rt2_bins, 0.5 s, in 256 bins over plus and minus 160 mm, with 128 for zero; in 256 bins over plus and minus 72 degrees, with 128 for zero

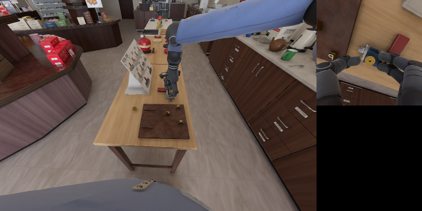R 714 100 881, 0 0 -100, 83 56 0, 42, tips 0 -33 158, 15 31 160, -15 32 160. Camera 133 20 1368, 65 19 -74, 28 -96 0

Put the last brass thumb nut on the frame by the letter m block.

0 97 164 151 128 128 173 184 128 128 128 128 128 128 128 128 128
